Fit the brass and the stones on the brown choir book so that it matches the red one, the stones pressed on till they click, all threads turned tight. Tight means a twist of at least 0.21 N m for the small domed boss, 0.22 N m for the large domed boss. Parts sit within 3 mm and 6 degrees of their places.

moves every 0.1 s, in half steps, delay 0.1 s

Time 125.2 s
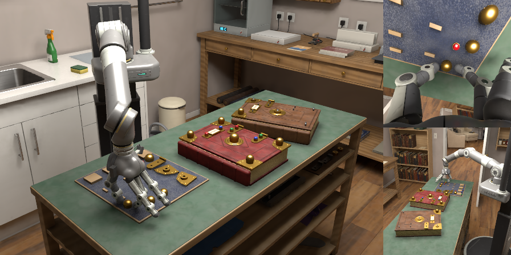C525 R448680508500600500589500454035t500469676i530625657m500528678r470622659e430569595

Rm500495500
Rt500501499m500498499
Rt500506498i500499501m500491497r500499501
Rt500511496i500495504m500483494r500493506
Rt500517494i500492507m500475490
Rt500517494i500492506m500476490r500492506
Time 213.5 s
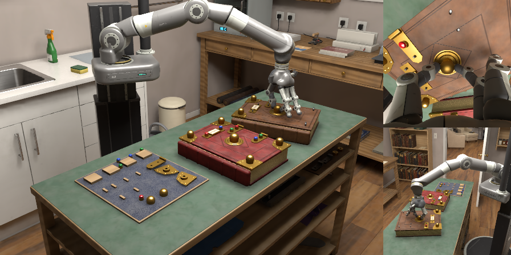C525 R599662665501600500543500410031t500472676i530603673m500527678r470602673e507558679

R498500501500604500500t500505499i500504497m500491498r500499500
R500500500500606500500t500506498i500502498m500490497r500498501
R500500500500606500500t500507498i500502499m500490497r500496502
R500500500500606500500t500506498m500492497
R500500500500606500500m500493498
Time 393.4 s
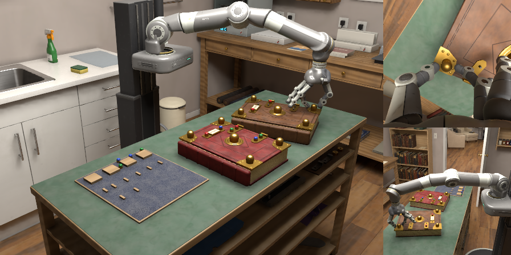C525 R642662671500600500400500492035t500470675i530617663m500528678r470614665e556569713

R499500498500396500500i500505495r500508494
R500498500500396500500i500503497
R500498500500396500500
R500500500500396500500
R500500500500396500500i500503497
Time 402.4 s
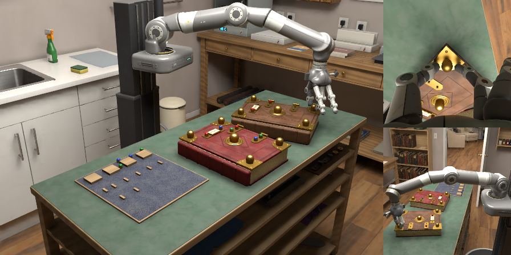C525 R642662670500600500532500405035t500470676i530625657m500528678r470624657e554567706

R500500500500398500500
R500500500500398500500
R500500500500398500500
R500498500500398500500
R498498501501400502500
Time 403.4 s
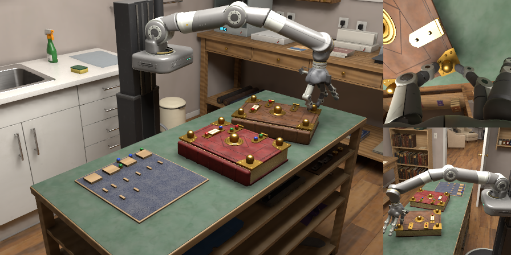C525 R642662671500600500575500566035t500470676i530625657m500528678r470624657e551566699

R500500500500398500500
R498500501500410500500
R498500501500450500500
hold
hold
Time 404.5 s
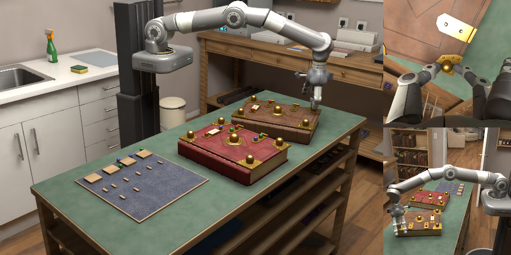C525 R642662670501600500514500599027t500474676i530625657m500524678r470624657e550566697

Rt500515495i500492507m500479492r500493506
R500498500500506500500i500493506r500492506
R500498500500518500500t500514495i500492506m500481493r500492506
R500500500500546500500i500491506r500492506
R500500500500578500500i500493505r500492505
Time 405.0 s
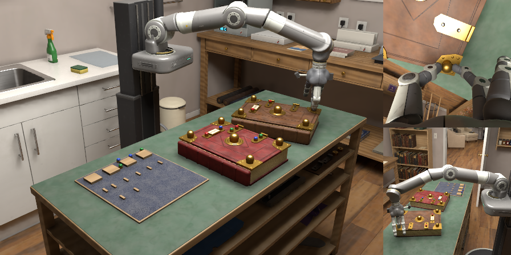C525 R642662670500600500525500597022t500476675i530614666m500521677r470614666e550566697

R500498500500598500500i500492505r500492505
R502500499500602500500i500492505m500480493r500492505
R502500499500602500500r500492505
R500498500500602500500i500495503r500492504
R500500500500602500500
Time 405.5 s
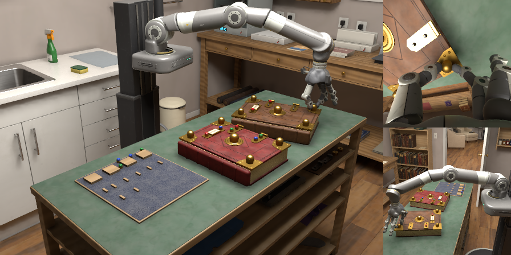C525 R642662671500600500592500538021t500476675i530603673m500521677r470602673e552567700

R499500498500602500500t500513496i500497501m500482493r500496502
R499500498500602500500t500512496r500496501
R499500498500602500500t500511496i500498501m500483494r500497501
R499500498500602500500i500496502m500484494
R497500499500602500500t500510497m500485495
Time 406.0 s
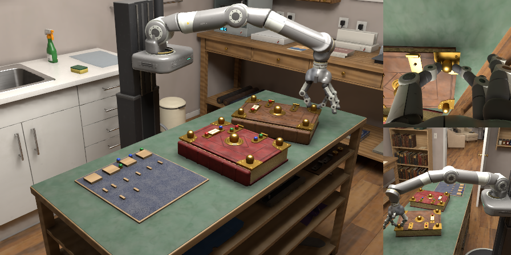C525 R643662670500600500583500445022t500476675i530599674m500521677r470594676e553567703

R497500499500602500500
R497500499500600500500
R497500499500602500500t500509497i500498500m500486495
R497500499500602500500m500487495
R496500499500602500500t500508498m500488496
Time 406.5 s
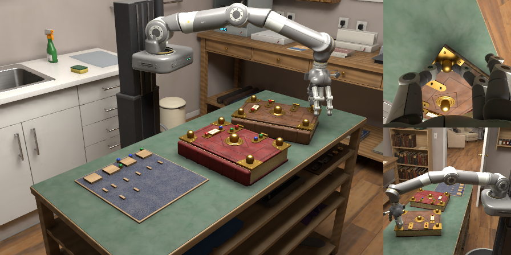C525 R643662670500600500501500400022t500476675i530595676m500522677r470595676e554568706

R496500499500602500500
R496500499500602500500m500489496
R498502501501602502500t500508497
R498502501501600502500t500507498m500492498
R498502501498570501500t500506498m500493498
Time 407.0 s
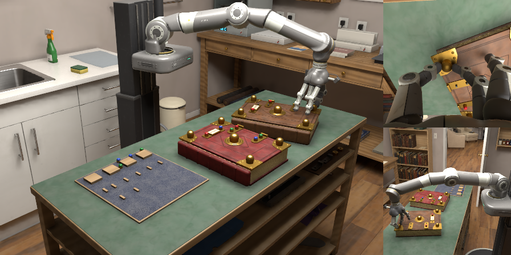C525 R642662670500600501418500443022t500476676i530594676m500521677r470595676e555569709

R498502501498530501500t500507498m500492498
R499502498500506500500
R499502498
Rt500506498m500493498
Rt500503499m500497499
Rt500499500m500501500
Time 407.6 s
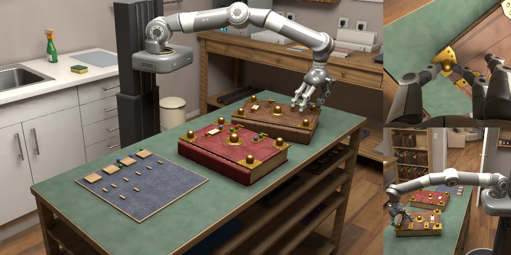C525 R642662670500600500407500463022t500475676i530594676m500521677r470595676e555569711

Rt500498500m500502500
Rt500497500m500503500
Rt500497500m500504500
Rt500497500i500502499m500503500r500502499
hold
Ri500514493r500514493
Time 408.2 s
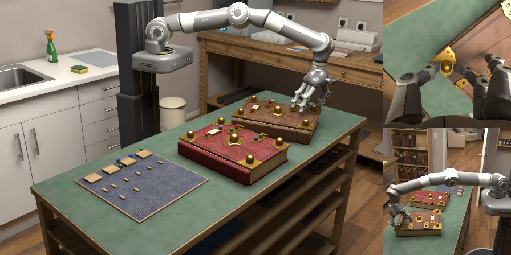C525 R642662670500600500407500463031t500471676i530595676m500526677r470595676e555569711

R500498500498492501500i500520489m500501501r500517491
R500498500499480503500i500517490r500516490
R501500502497474503500i500515490r500516489
R500502500497474503500i500511491r500513490
R500500500499482503500i500508493r500509493
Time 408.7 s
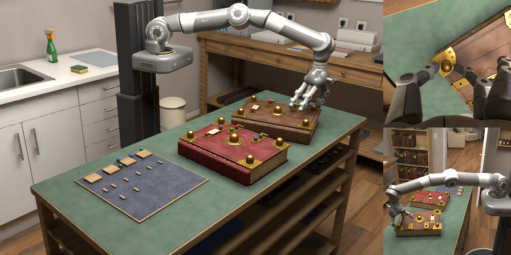C525 R642662670498600498414497450033t500470676i530619662m500527678r470619662e556570711

Ri500503497r500503497
Ri500503497r500504496
R500500500i500503497
Rt500502500i500505495m500498500r500503497
Rt500506500m500494500
hold
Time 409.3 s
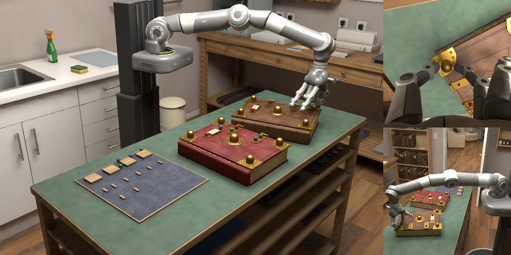C525 R642662670497600498417497445033t500470676i530618662m500527678r470621660e556571711

Rt500506500m500494500
Rt500506498i500505496m500492497
Rt500518492i500502498m500473487r500501499
Rt500529486i500498502m500458476r500497503
R500498500500506500500t500527487i500493505m500461479r500493505
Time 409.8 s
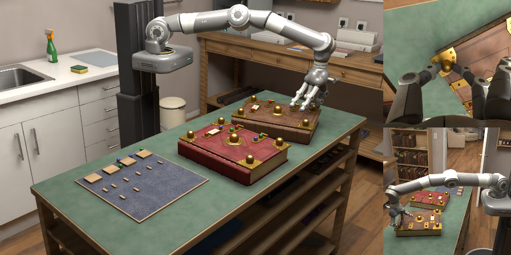C525 R642662670497600498417497445022t500475676i530620661m500521678r470620661e556571711

R498498501500518500500t500529486i500493505m500458476r500493506
R497496499500546500500t500530485i500493505m500456474r500492505
R498496501500580500500t500531485i500492505m500455473r500492505
R498498501498600501500i500492505r500492505
R498496501500604500500i500493504r500492505
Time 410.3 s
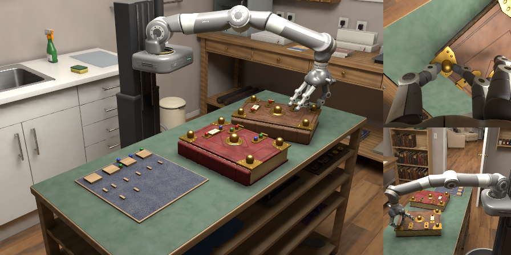C525 R642663670497600499403497477020t500476675i530610669m500520677r470609669e556573711

R498496501500580500500i500494504r500492504
R497496499500540500500i500495503m500456474
hold
Ri500499500r500495502
R498498501
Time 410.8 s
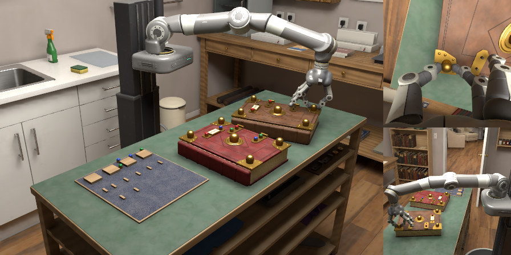C525 R642662670497600501405497531020t500476675i530600674m500520677r470598675e557575711

R498498501500516500500t500530485i500499500
R498498501500542500500i500497501
R498498501500546500500
R497498497500528500500t500531485i500496501
Ri500497501m500455473
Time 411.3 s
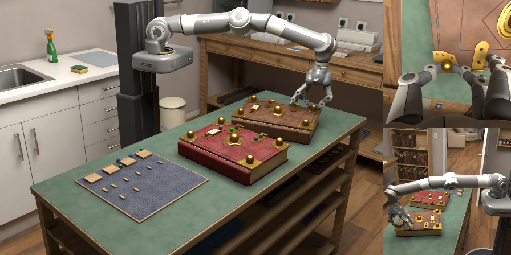C525 R643662671497600502415497552020t500476675i530597675m500520677r470595676e557575711

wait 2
Rt500517493m500475489
Rt500501500m500499500
Rt500499500m500501500
Rt500498500m500502500
Rt500497500m500503500
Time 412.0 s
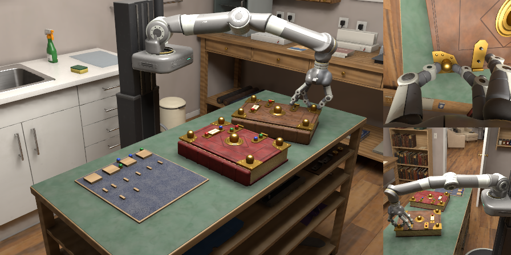C525 R642662671497600502416497554024t500474676i530595676m500522677r470595676e557575711

hold
hold
Ri500510495m500502500r500510495
R501500502500482500500i500517491m500503500r500519489
R500500500500452500500t500499500i500517490r500520488
R500498500500434500500i500516489r500518488
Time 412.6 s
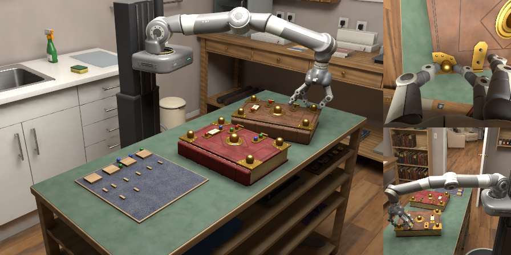C525 R642662670497600502413497550030t500471676i530603672m500525677r470603672e557575711

R500498500500428500500i500513490r500513491
R500500500500444500500i500510493r500508494
R502500499500474500500i500506495r500504496
Ri500503497
Rr500501499
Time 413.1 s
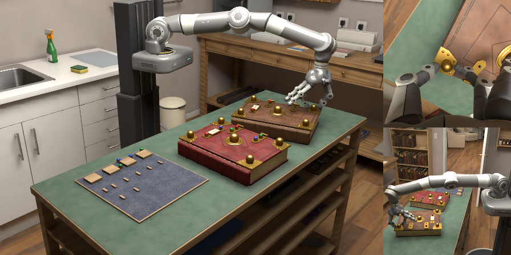C525 R642662671497600500400497501033t500471676i530624658m500527678r470623658e556574711

Ri500505496m500501501
Rt500505500i500505495m500496501
hold
Rt500505500m500494500
Rt500505500i500504496m500495500
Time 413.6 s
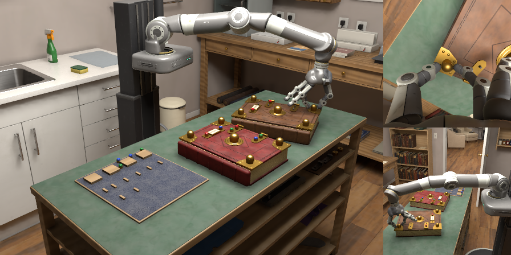C525 R642662671497600500400497501028t500474676i530621661m500525679r470624657e556574711

Rt500512496i500503497m500480492r500497503
Rt500525489i500499500m500462480r500493506
R498500501500504500500t500530485i500496503m500454473r500493506
R500498500500514500500t500527487i500495504m500459477r500492506
R500498500500526500500t500528487i500496503m500458477r500492506
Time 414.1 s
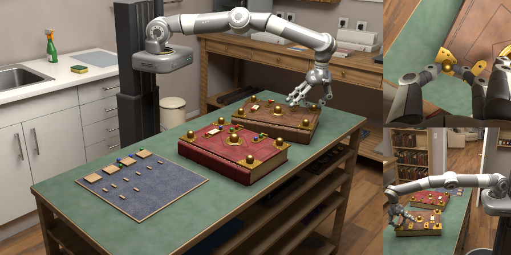C525 R642662671497600500400497504020t500477675i530613667m500521678r470618663e556574711

R499498498500536500500t500527488i500497502m500458478r500492506
R499498498498530501500t500527487m500458477r500492505
R499498496498516501500i500499500r500492505
hold
Rt500527488m500459478r500493504
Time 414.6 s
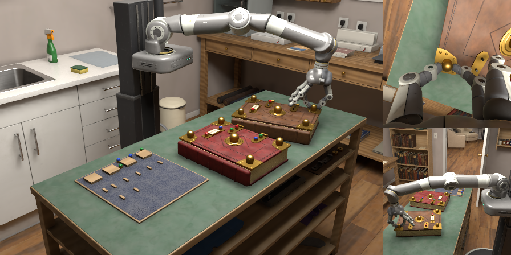C525 R643662671496600500403496525020t500477675i530605672m500521678r470606671e557575711

hold
R499498496500516500500
R498498494500542500500r500496502
R498498494500546500500
R497498492500526500500
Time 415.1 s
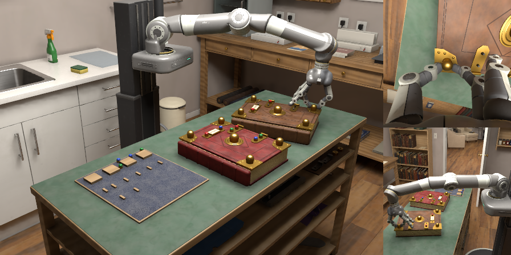C525 R643662671497600501409496542019t500477675i530602674m500520677r470599675e557576711

R495498491t500526489i500506496m500461480r500498501
Rt500525489m500463481
Rm500464481
Rt500513495i500502499m500481492
Rt500501500i500499500m500499500r500501500
Rt500499500m500501500
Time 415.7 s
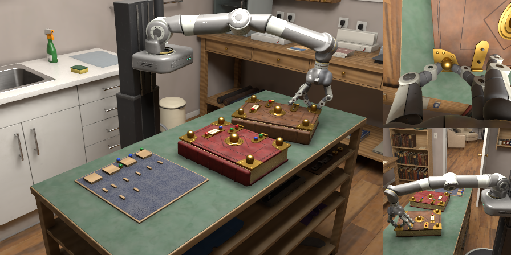C525 R643662672497600502412496548019t500477675i530603673m500520677r470597676e557576711

Rt500498500m500502500
Rt500497499i500498502m500503499
Rt500495500i500504498m500505500r500507496
Rt500494500i500513491m500506500r500512492
Rt500497500i500513491r500514492
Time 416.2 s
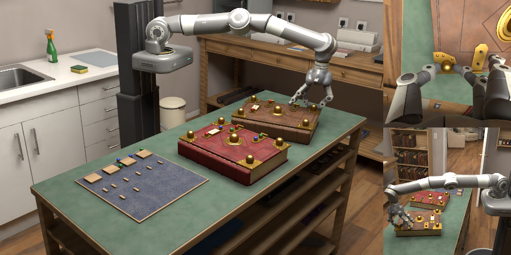C525 R642662670497600502413496548028t500473675i530602674m500524677r470599675e557576710

Ri500513491m500502500r500514490
Ri500512490r500515489
Ri500509492r500511491
Rr500507494
Rr500502498
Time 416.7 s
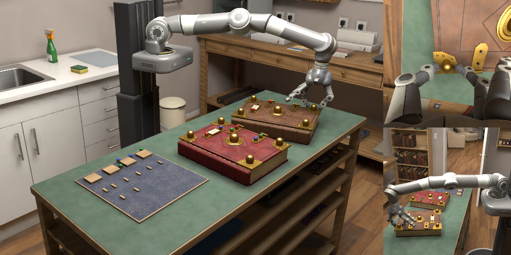C525 R642662670497600502413496548035t500470675i530619662m500529678r470622659e557576710

Ri500505496r500505496
hold
Rr500503497
Ri500504496
R500500500500476500500
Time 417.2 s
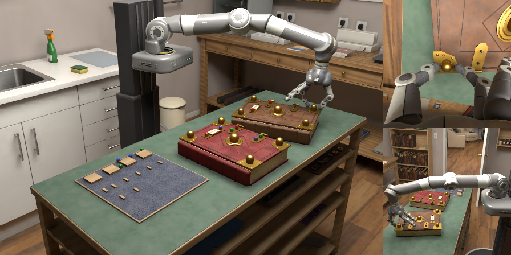C525 R642662670497600502412496548035t500470675i530622659m500529678r470625657e557576711

R500500500500436500500
R500500500500408500500i500504496
R498500501500398500500i500503497
R498500501500398500500
R497500499500400500500
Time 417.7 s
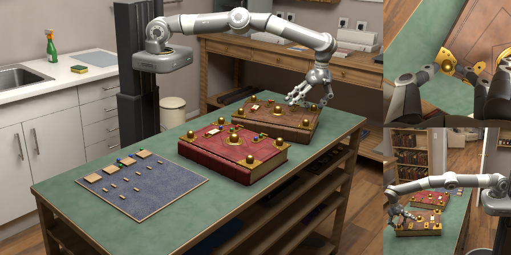C525 R642662670496600499401496489035t500470675i530621660m500529678r470625657e556574710

R499500498500400500500i500503497
R499500498500398500500
R500498500500398500500
R498498501502400499500i500503497
R498500501502422499500
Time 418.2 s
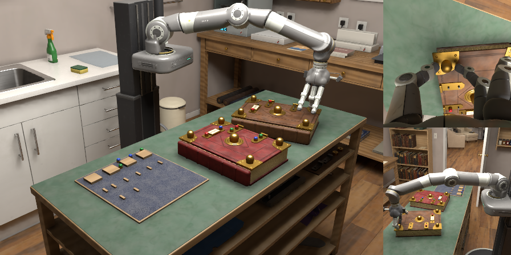C525 R642662670499600496454496412035t500470675i530619662m500529678r470625657e555568710

R500500500500464500500i500503497
R501500502500492500500i500503497
Ri500503497
hold
Rt500507500i500508493m500493500
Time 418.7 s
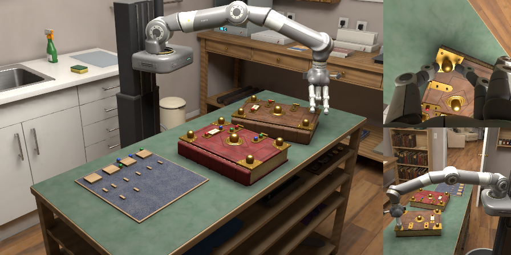C525 R642662670500600497488497401035t500470675i530616664m500529678r470625657e554566709

Rt500503500m500495499r500499501
Rt500516495i500505495m500476491r500495504
Rt500504501i500506495m500496501r500501500
Rt500502500m500497500r500501499
Rt500518493i500503497m500474489r500497502
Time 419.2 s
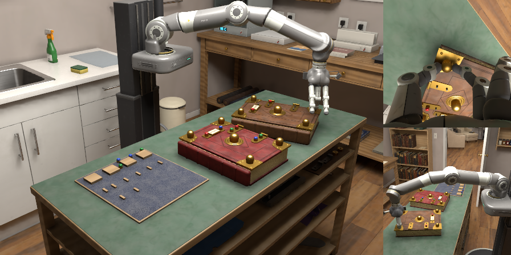C525 R642662670500600497487497401023t500475675i530619662m500522677r470622659e554566709

Rt500532483i500497503m500453471r500493506
Rt500538479i500492506m500446463r500492506
R500500500500506500500i500492506r500492506
R499500498500514500500t500537480i500492506m500446464r500492506
R499500498500524500500i500492505r500492505
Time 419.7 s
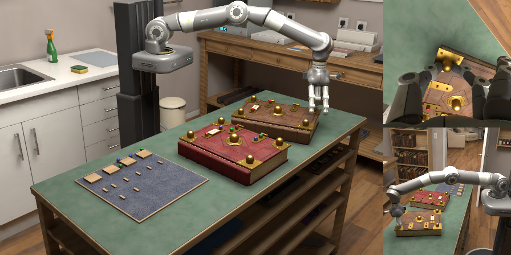C525 R642662670500600497486497401019t500477674i530615665m500520676r470615664e554566709

R500500500500534500500i500492505r500492505
R500502500500532500500r500492505
Ri500494503r500492505
Ri500494503r500492504
R500504500500502500500i500495503r500492504
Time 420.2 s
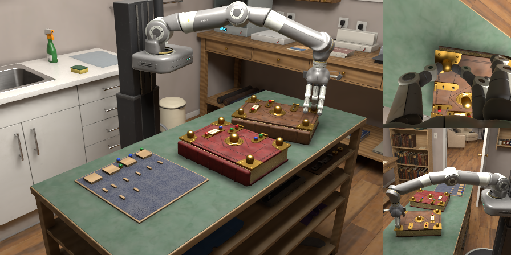C525 R642662670499600497465497407018t500478674i530604672m500520676r470603672e555567710

Ri500495503r500494503
hold
R500504500500508500500i500498501
R500506500500518500500
R500506500500522500500
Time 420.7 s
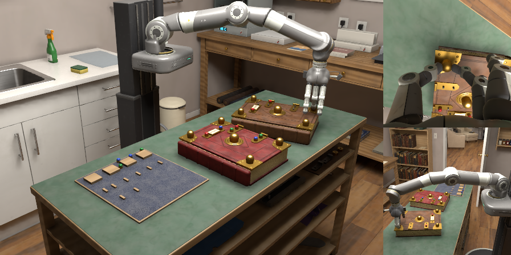C525 R642662670500600497463497407018t500478674i530598676m500520676r470595676e555567710

R500508500500524500500
R500508500500524500500
R501510497501522502500
R501510497501516502500
R501510497500510500500
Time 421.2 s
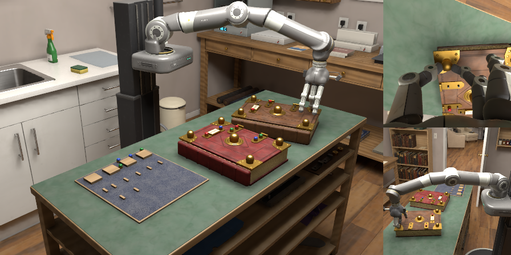C525 R642662671499600497446496416018t500478674i530598676m500519676r470595676e555568710

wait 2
Rt500528487m500458476
Rt500510496m500484494
Rt500499500m500500501
Rt500498500m500501500
Rt500497500m500502500
hold
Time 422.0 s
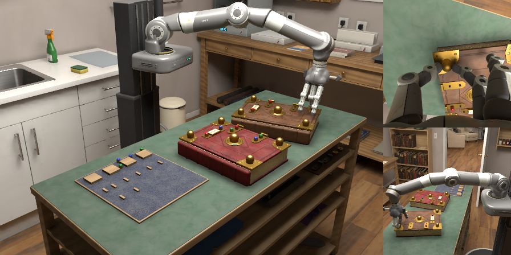C525 R642662670499600497442496418022t500476674i530598676m500522677r470595676e555569710

hold
R500500500502500499500
R500500500502496499500
R500500500502486499500
R500498500502470499500
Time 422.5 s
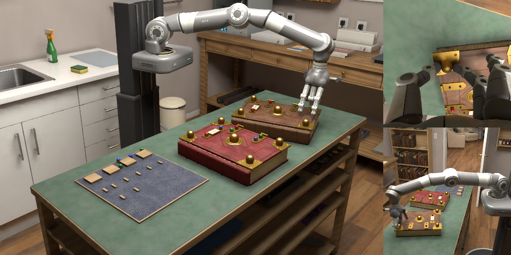C525 R642663670499600498443497418026t500474674i530598676m500523677r470595676e555569710

R500498500500442500500
R500500500500424500500
R500500500500446500500m500499499
Rt500501500
Rt500502500
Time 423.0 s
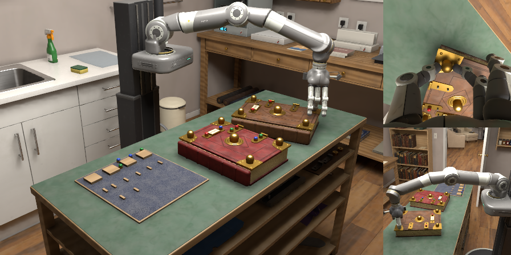C525 R642663670500600498486498401026t500474674i530598676m500523676r470595676e554567708

hold
Rt500502500i500526482m500495499r500529481
Rt500515495i500521486m500475491r500524486
Rt500527488i500510494m500458479r500511493
Rt500531485i500492505m500455474r500493505
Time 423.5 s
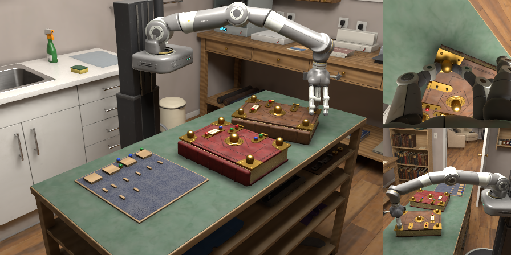C525 R642663670500600498487498401022t500475674i530617663m500521676r470618663e554567708

Rt500533484i500492505m500454473r500492506
R501498502500510500500i500492505r500492505
R501498502500520500500t500532485i500492505r500493505
R500498500500530500500i500492505
R500498500499534498500t500528487i500492505m500458477r500495503
